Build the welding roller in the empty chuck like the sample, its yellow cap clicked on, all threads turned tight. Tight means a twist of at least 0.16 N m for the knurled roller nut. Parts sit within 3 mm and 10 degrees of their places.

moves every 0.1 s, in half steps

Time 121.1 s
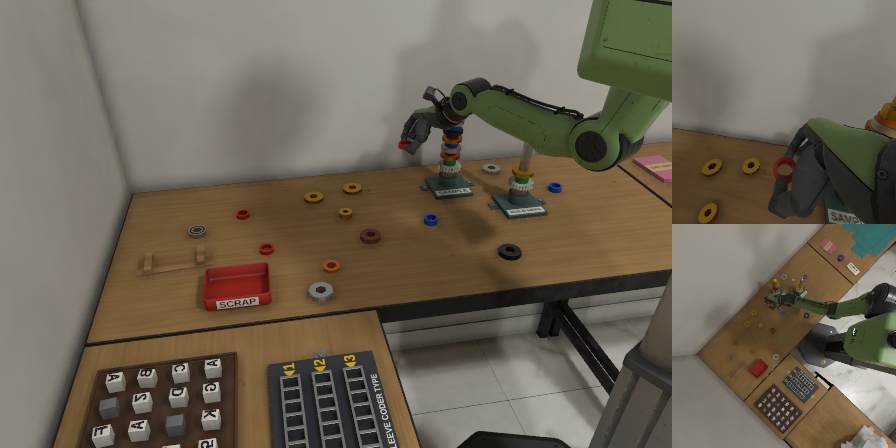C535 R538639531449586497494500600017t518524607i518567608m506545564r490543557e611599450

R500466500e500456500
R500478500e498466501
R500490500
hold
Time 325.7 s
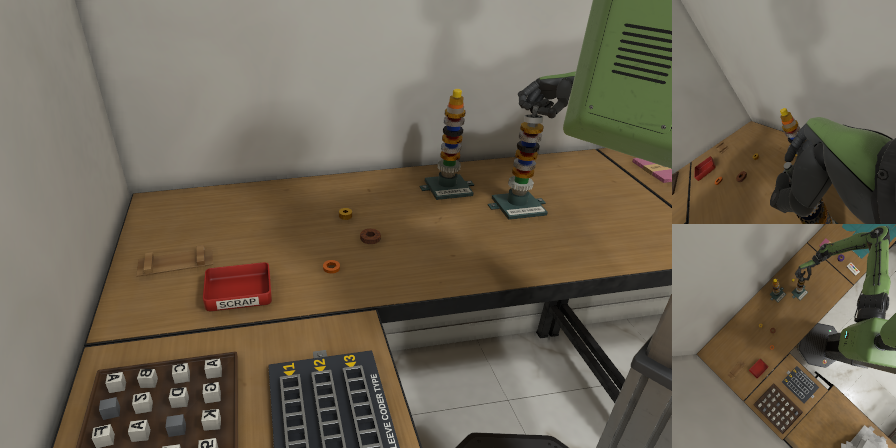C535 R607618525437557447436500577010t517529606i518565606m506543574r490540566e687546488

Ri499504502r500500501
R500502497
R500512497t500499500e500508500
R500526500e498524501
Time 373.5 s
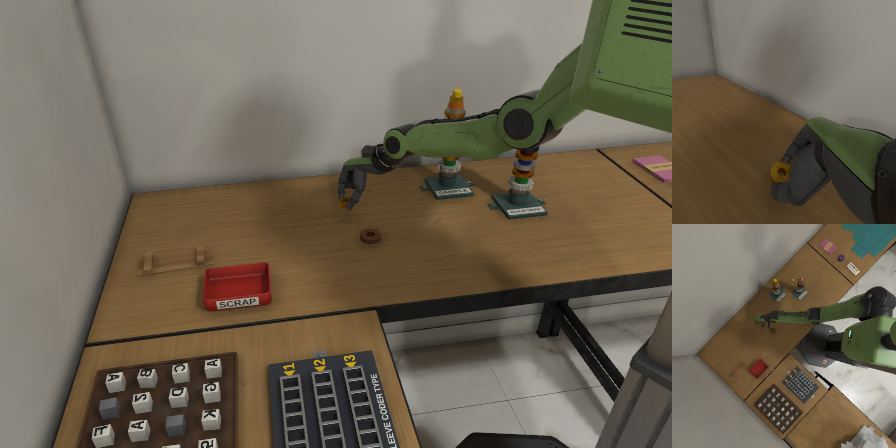C535 R503666517466593483455500590016t515525624i515567625m507545563r490542556e583593461

R500466500t501516496i503484495e498456504
R499484498t501520495i503481494e495468506
R500496500t502522494i503479493
R500500500t502523493i503478493
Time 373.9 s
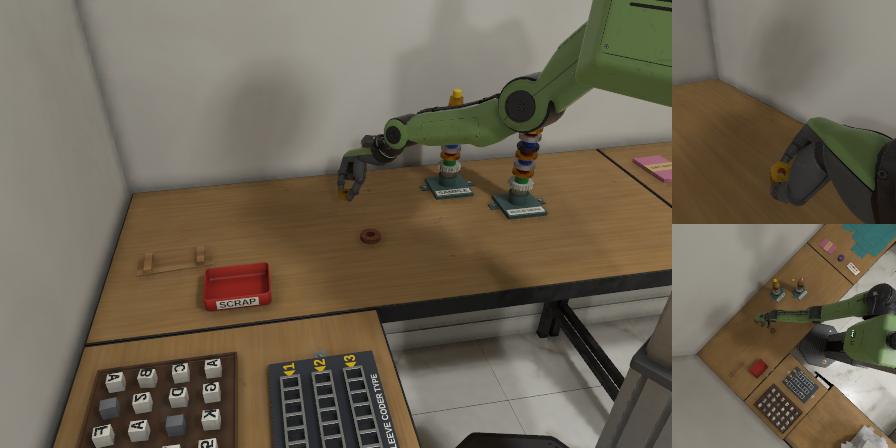C535 R503661517466593483455500590016t515525624i516567625m507545562r490543556e582586461

hold
hold
R524498512494510499500
R548494527488518497500
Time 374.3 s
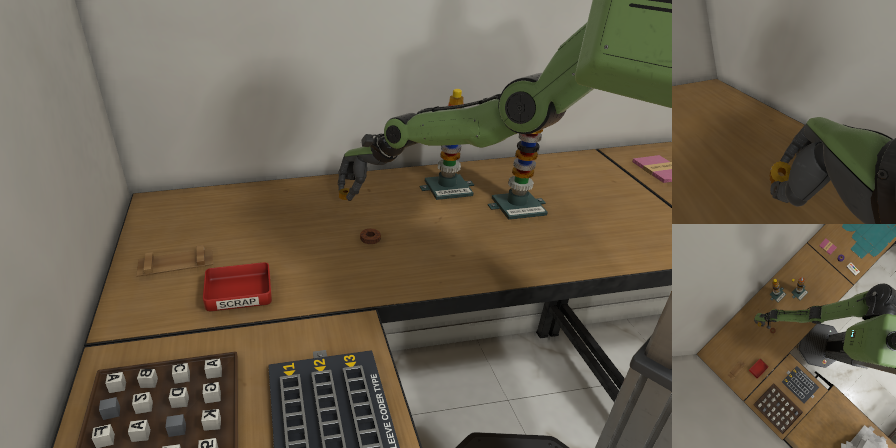C535 R503661518466593483456501590016t515526624i516567625m507545562r490543556e583587461

R571490531485526496500
R582482528484530499500
R589474515488530501500
R588462504491528502500
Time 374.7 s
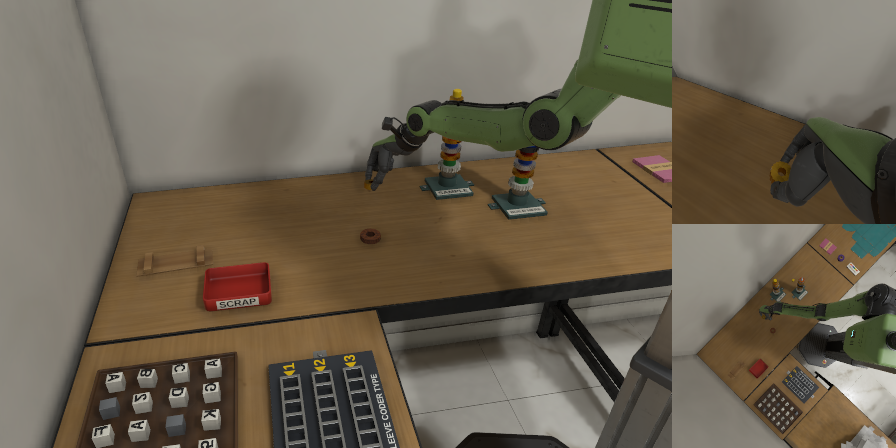C535 R521657524463591480477512597015t515526624i515567625m507545562r490543555e595594458

R588456494491526502500
R586448490493524500500
R586442488494522499500
R585436486494522499500
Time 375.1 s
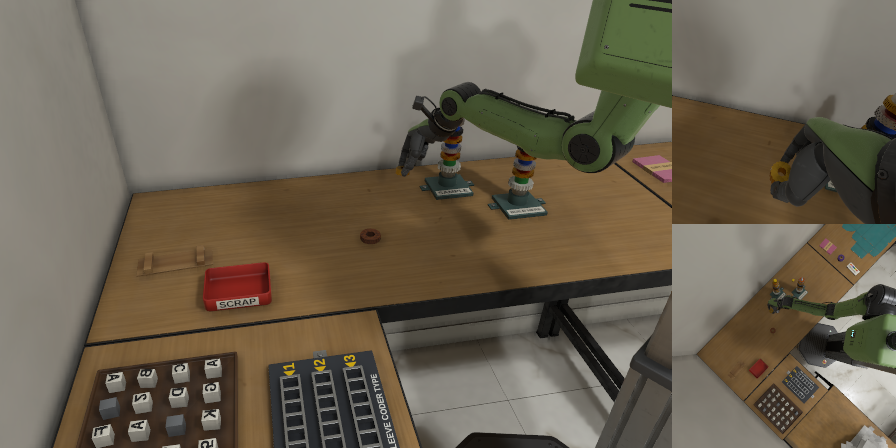C535 R540647522459590482495517598015t515526624i515567625m507545562r490543555e611600451

R585432486493524498500
R583432487494524495500
R581432491491526492500
R582432498492528489500
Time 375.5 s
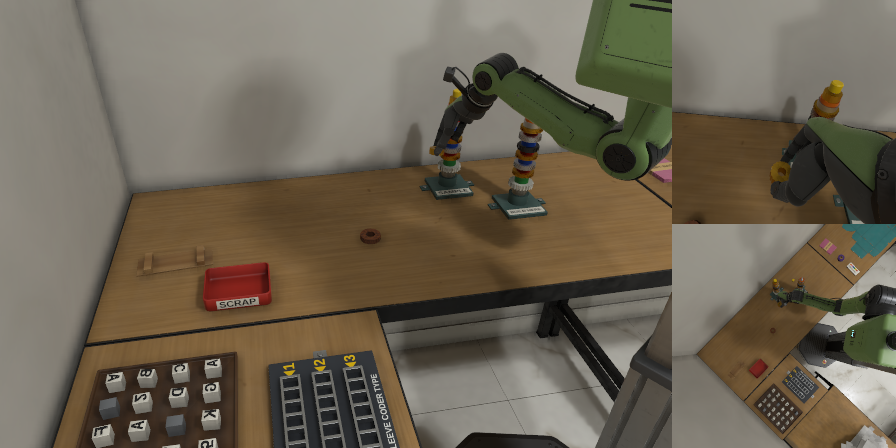C535 R556635519459590485511521597015t515526624i515567625m507545562r490543555e624602449

R580434512495528486500
R579436525496530485500
R579438535502528483500
R579440541508524484500
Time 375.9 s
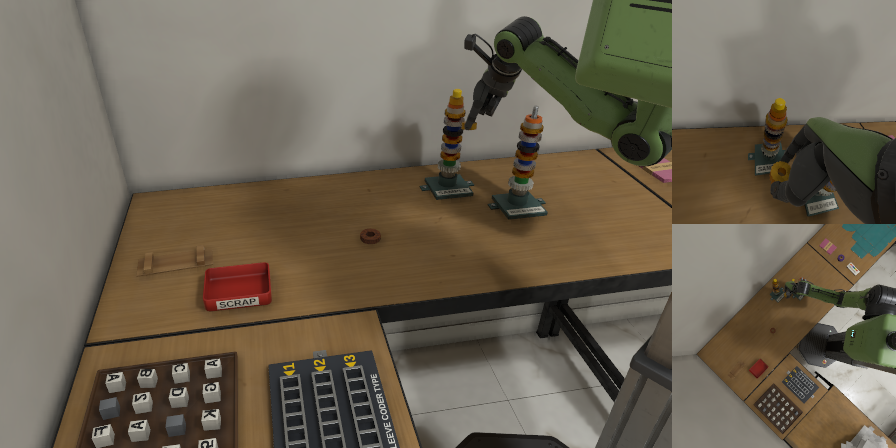C535 R573621522464593491533522592015t515526624i515567625m507545562r490543555e634599458

R580438530513522488500
R582436513517522490500
R587438492517524492500
R587442479518526494500
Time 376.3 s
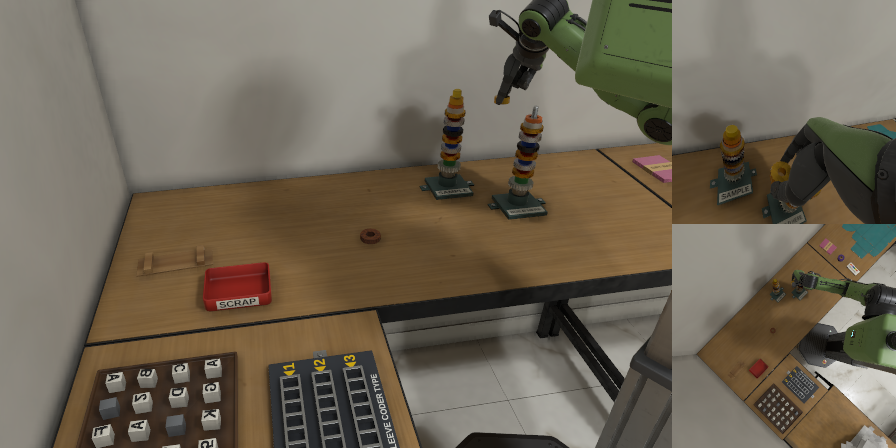C535 R593606527473596508552508585015t515526624i515567625m507545562r490543555e648593465

R585456473518528497500
R581476474516530501500
R568504481512526503500
R553528487508520504500
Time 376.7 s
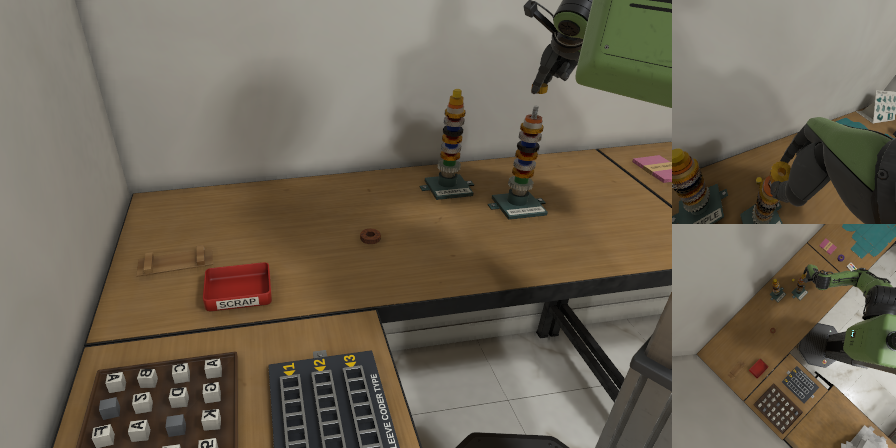C535 R610601522476594524568499573015t515526624i515567625m507545562r490543555e668583465

R535536493504512505500
R523532498501508504500
R510518500
R503506500
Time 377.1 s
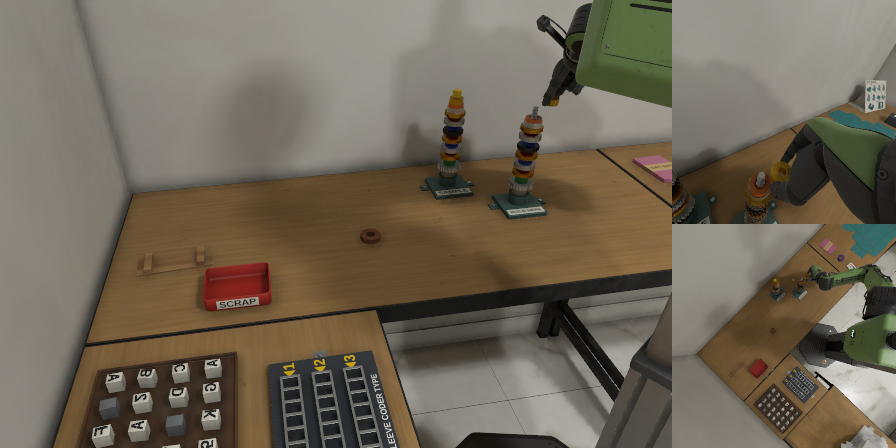C535 R615607522475593527573500569015t515526624i515567625m507545562r490543555e676579462

R500500500500500500500
hold
hold
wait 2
R497498500
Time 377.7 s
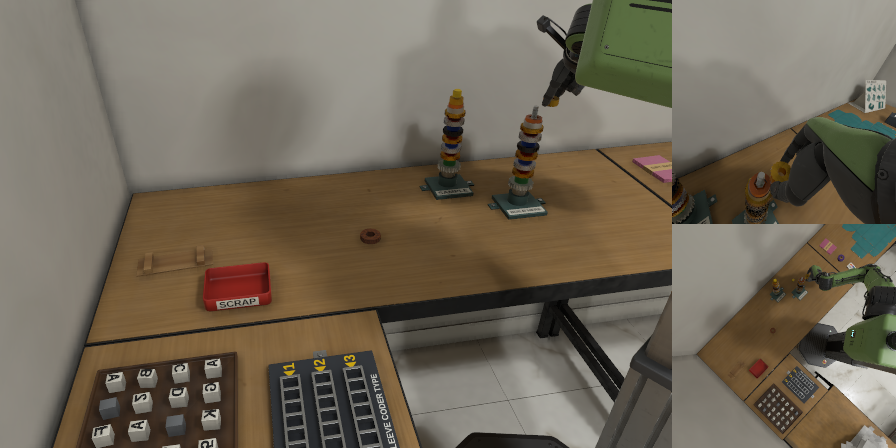C535 R616607522475593527573500569015t515526624i515567625m507545562r490543555e676579462

hold
hold
hold
R487504512500494500500
R474510525501488502500t503522493
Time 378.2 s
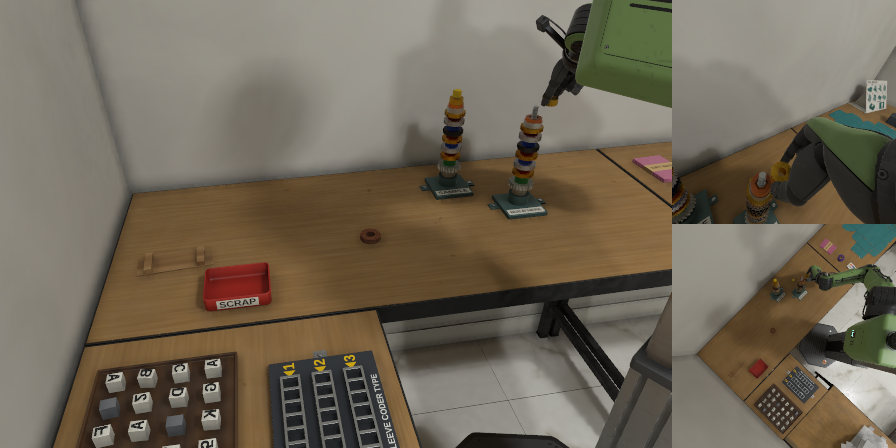C535 R614608523474593527572500570015t515526624i515567625m507545562r490543555e675579462

R471510525501486502500
R480506517500490500500
R490506507500494500500
R497508502500496500500
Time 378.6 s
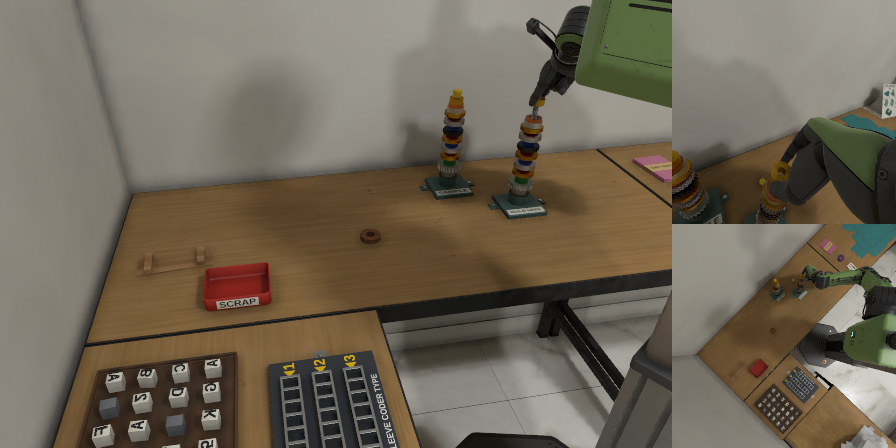C535 R610610527472593525566500575015t516526624i515567625m507545562r490543555e672582462

R500508500500496500500
R500508500500496500500
R500508500500496500500
R499506498500496500500
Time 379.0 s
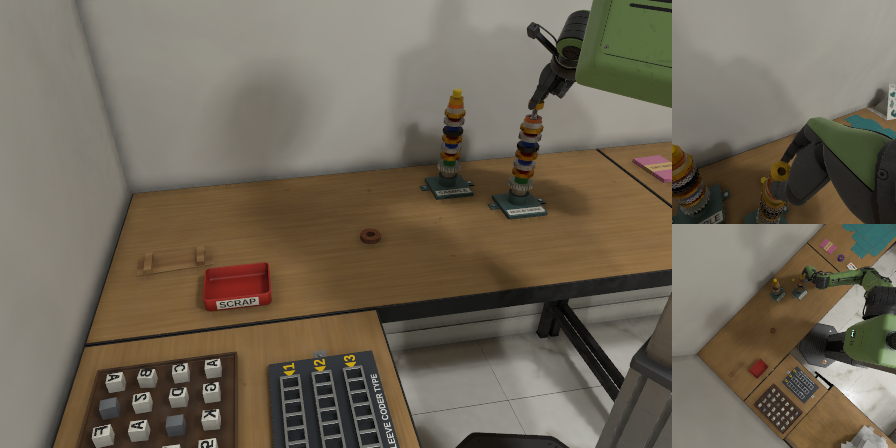C535 R610612527471593524564500577015t516526624i515567625m507545562r490543555e673582462

R499504498
hold
hold
hold
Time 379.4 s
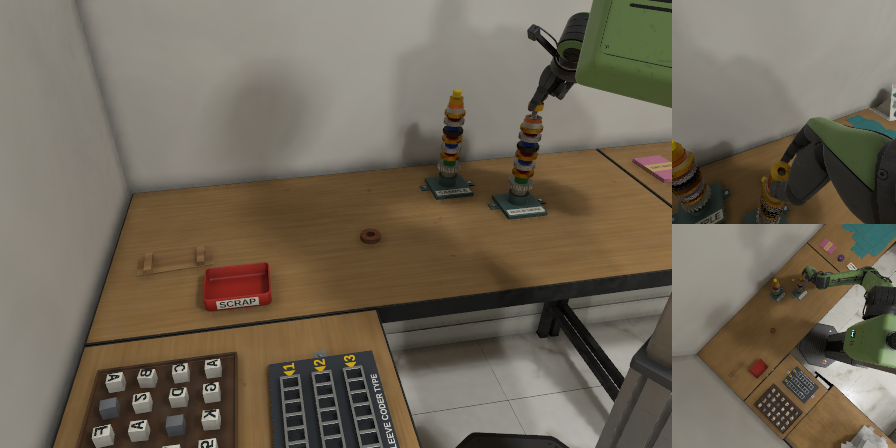C535 R610612527471593524563500578015t516526624i515567625m507545562r490543555e673581461

R500506500500496500500
R500516500500492500500
R500518500500492500500
R499512498500494500500
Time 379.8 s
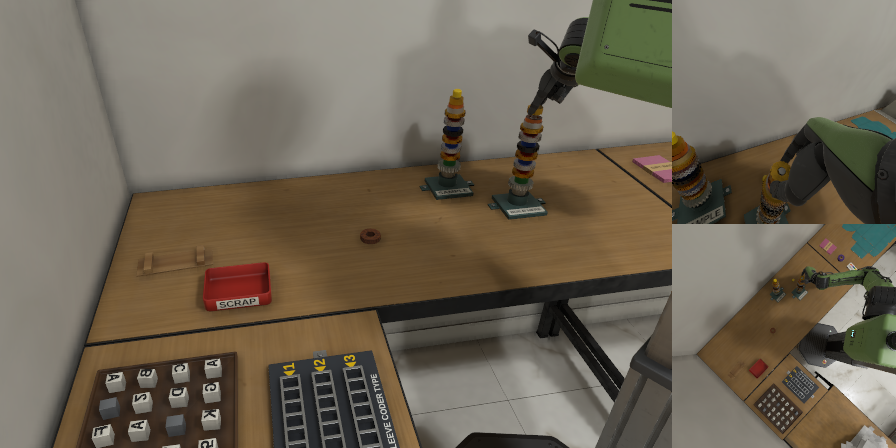C535 R610615527470593522560500580015t516526624i515567625m507545562r490543555e674581460

R499506498t501521494i503477492
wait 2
Rt501517496i503483495
R500502500t500506499i501494499
Rt500499500i500501500
Rt500498500i500502500
Rt500497500i500503500
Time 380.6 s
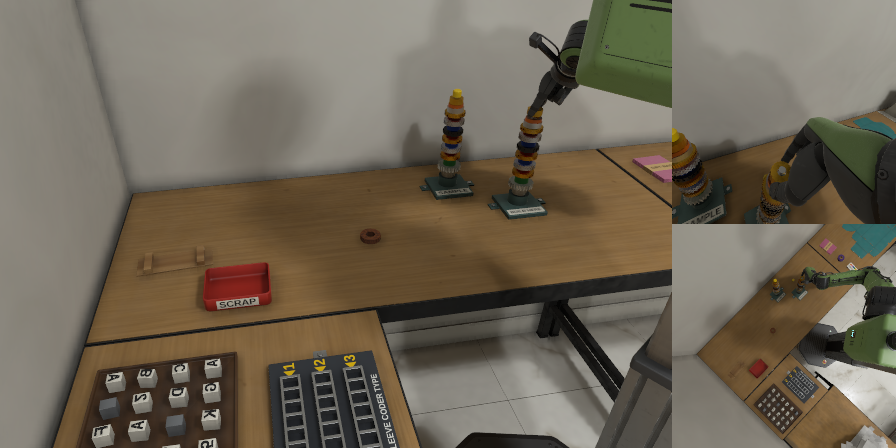C535 R610615527470593522559500581019t516524624i515569625m507545562r490543555e675581460

Rt500496500i500504500
Ri500504500m500499505r500498505
Rt499498500m500498507r500497506
Ri500501500m500499508r500498508
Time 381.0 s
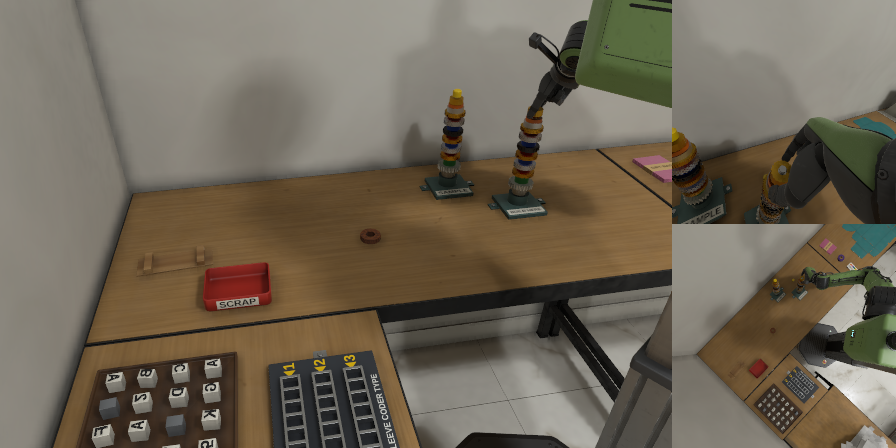C535 R610616527470593522559500581023t516520624i515573625m507545565r490541558e675581460

R497498500495502494500t499500500m500500506r500500506
R498496501490502487500m500500505r500500504
R495496504487500480500
R495498504484494475500r500500501
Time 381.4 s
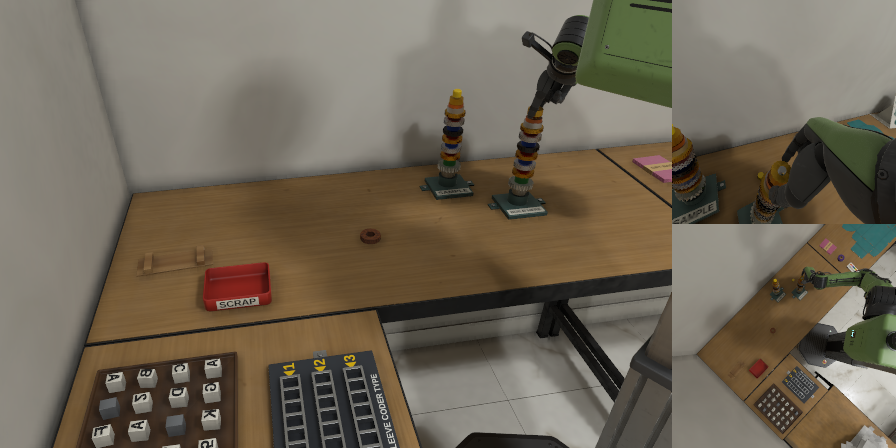C535 R610615527478596517559500580024t515520624i515574625m507544574r490540565e669585461

R495498504484486475500
R495498504485480476500
R497498502487478480500
R497500502491480484500
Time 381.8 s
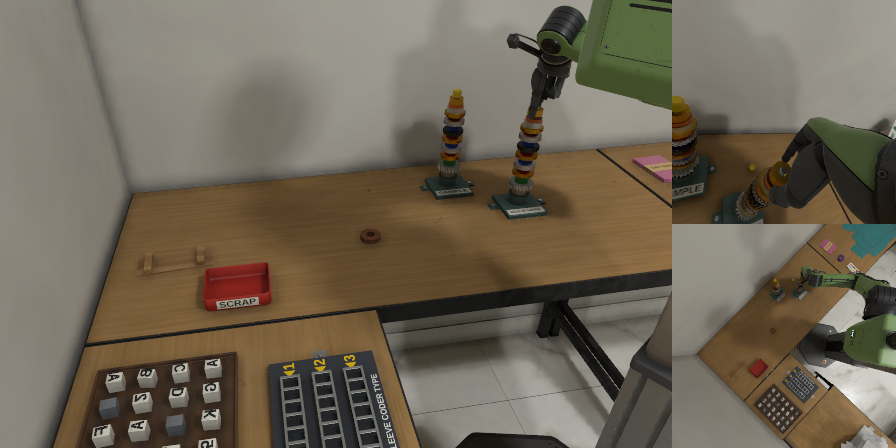C535 R610615527494600503549500587024t515520624i515574625m507544574r490540566e661588464

R498500501494484489500
R498500501497488492500
hold
R500500500499498498500
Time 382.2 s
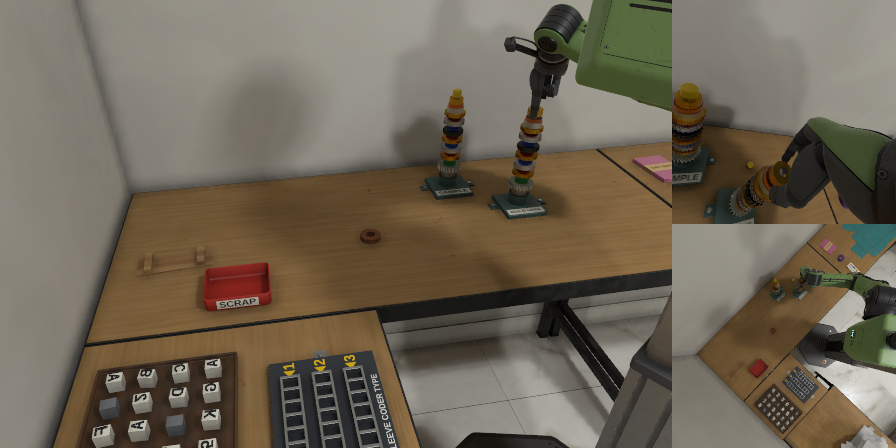C535 R610615527500600500541500591024t515520624i515574625m507544574r490540566e660588465

hold
hold
R517498492502506499500
R533498487503510498500
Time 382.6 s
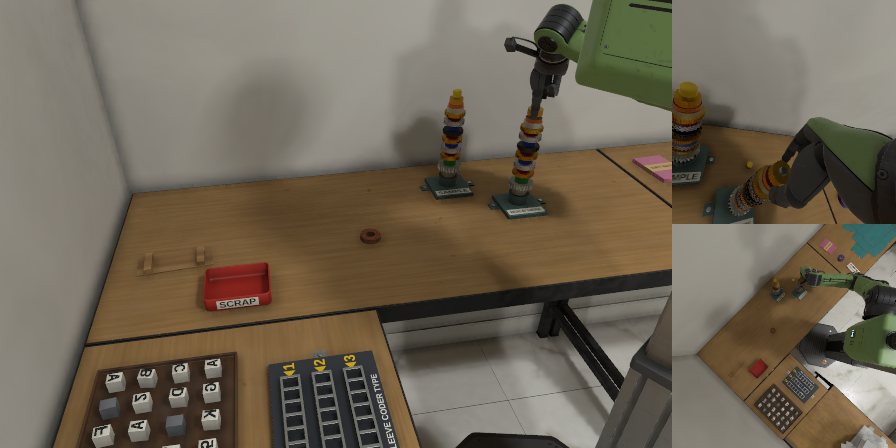C535 R611615526500600500542500591024t515520624i515574625m507544574r490540566e661588465

R531500501505512496500
R518500521503510498500
R496500531500502500500
R476500528498496501500
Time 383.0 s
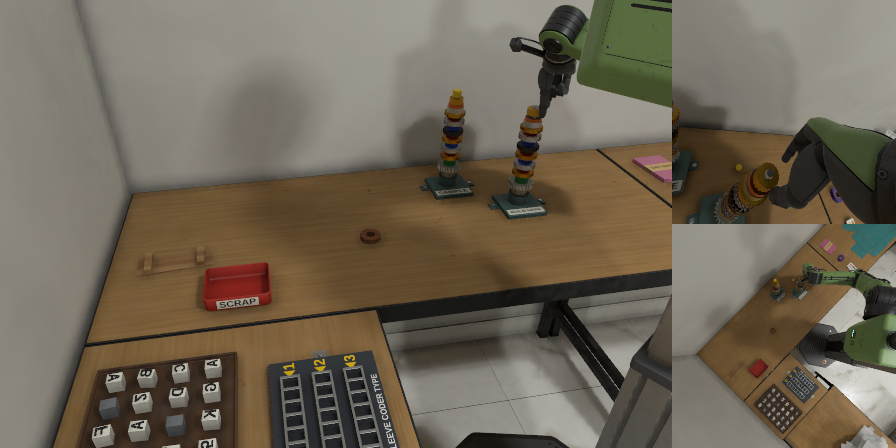C535 R615615529502600502547497588024t514519624i515574625m507544574r490540566e663586466

R472500523497494502500t501501500
R477498522498494501500t506503500
R485500529t509507500
R487500530501498502500t511511500
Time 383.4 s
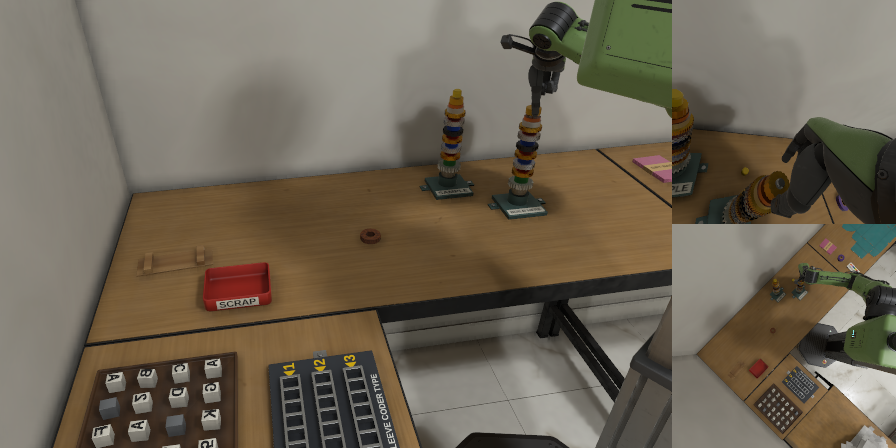C535 R611615532502600500544499590033t508510624i515574625m507544574r490540566e657588468

R471500515500492503500t511517500
R457502493496482505500t507521499
R466502458496480505500t501512499
R488498434498486504500t497500500
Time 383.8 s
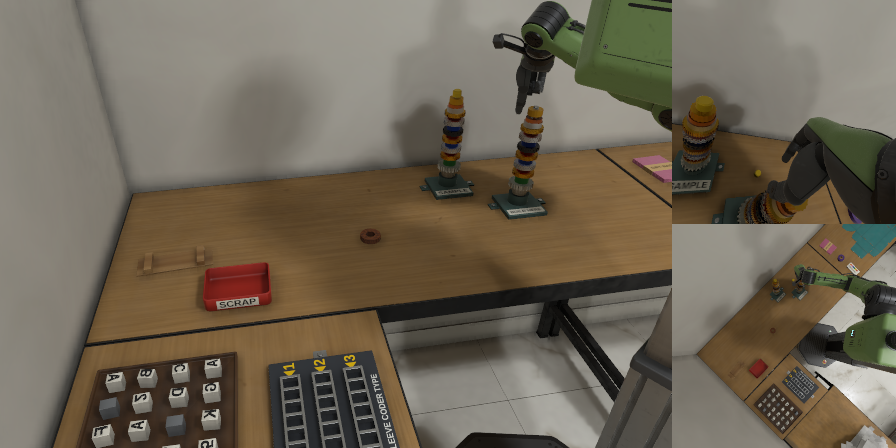C535 R604616532499600498534502594018t520526624i515574625m507544574r490540566e653590467

R513498440500498503500t496495500
R527500462500506500500
R528502477500508497500t498497500
R523504478
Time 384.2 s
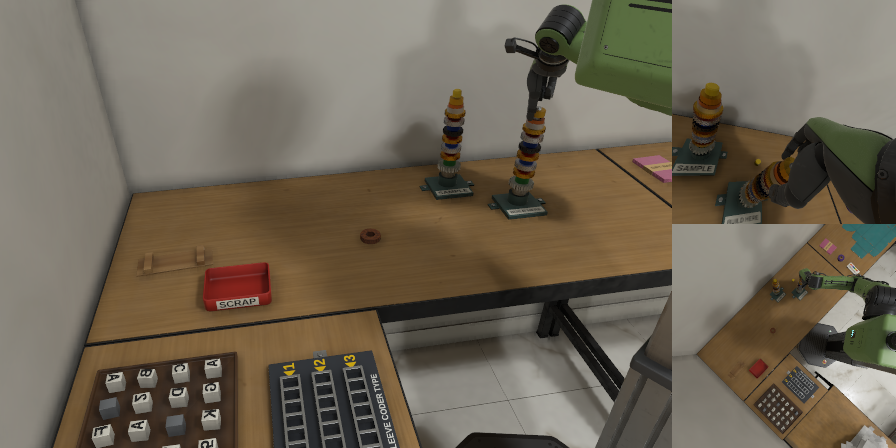C535 R606615523498600499535501594025t516521624i517579626m507544574r490540566e660589462

R520502470i498493499
R517502467i498488499
R532502483500512497500i499481498
R543500507504520495500i501476498
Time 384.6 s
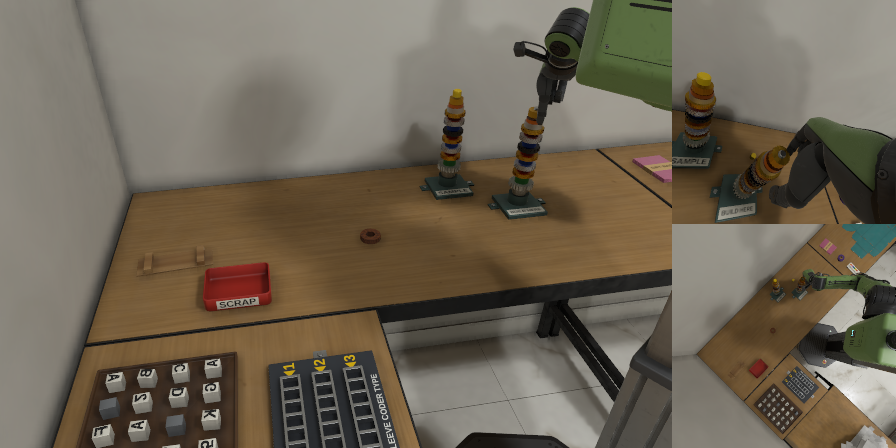C535 R612615519499600500538501592026t515521624i513580625m507544574r490540566e665587460

R531500541505520494500i502483498
R511502567504514495500i500500501
R487500560499504498500i500506501
R475498536498496501500i500507501
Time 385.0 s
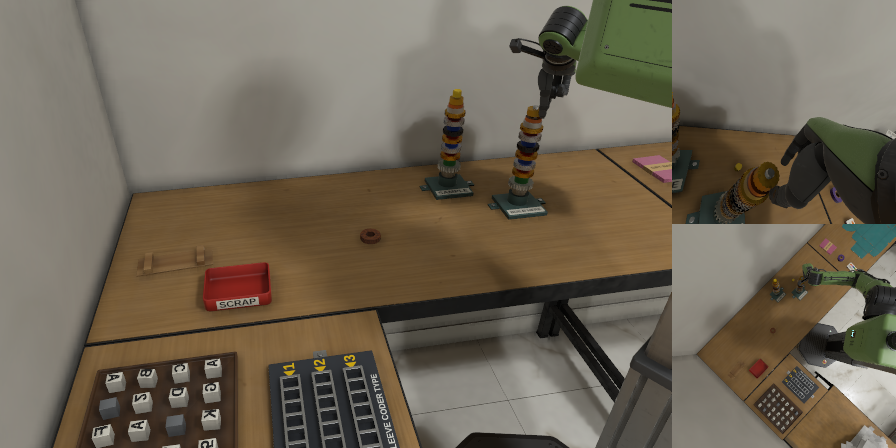C535 R615616528502600502547497588020t515520624i515567625m507544574r490540566e662586466

R474498522500494503500
R477498522500494503500t507503500
R485498529t510506500i500501500
R486500531t512510500
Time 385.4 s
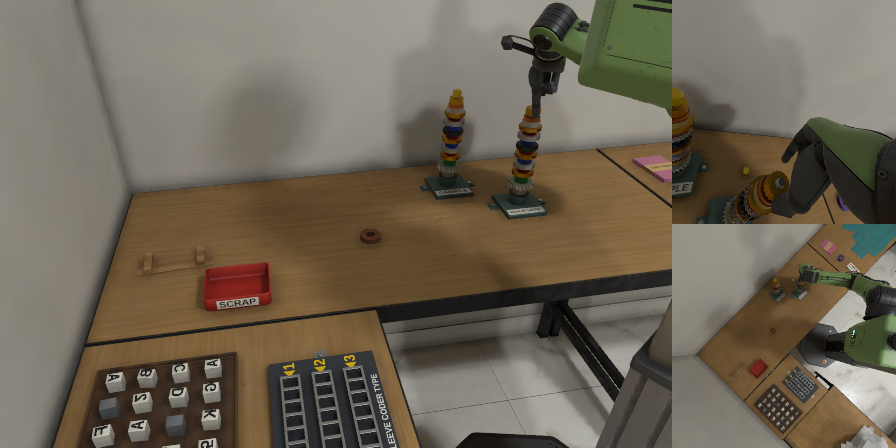C535 R611615533501600500543499590035t508508624i515573625m507544574r490540566e657588468

R472500516500492503500t513517500
R457500493498482507500t509521499
R466500455496480505500t502512499
R488498431498486504500t497500500
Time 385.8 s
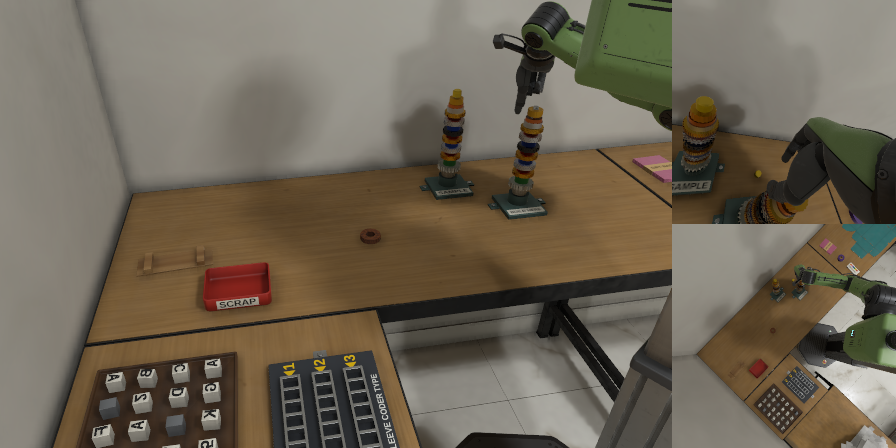C535 R604616533498600499536502593019t521525624i515573625m507544574r490540566e653590467

R513498440498498501500t495495500
R525500464500506500500t495495500
R526502478502506499500t497497500
R523504478499506498500
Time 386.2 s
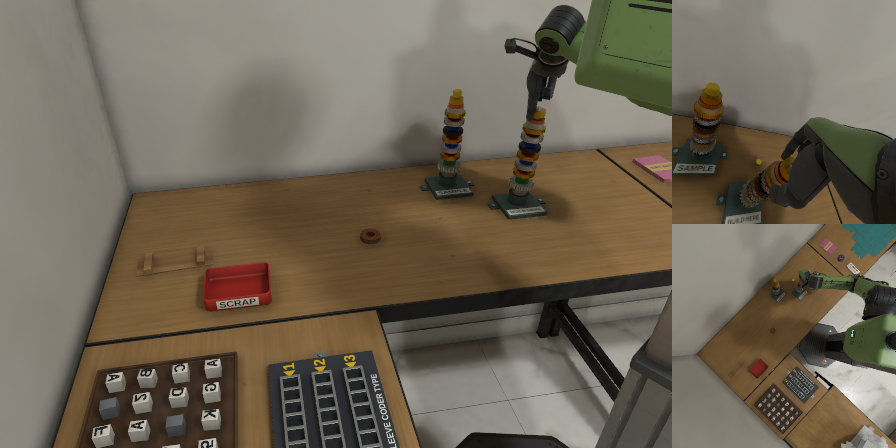C535 R606615523497600500534501594024t515521624i517578626m507544574r490540566e660589462

R520504470498504497500i498495500
R520502467i498490500
R537502482502512496500i498482499
R549502505504522495500i498475499
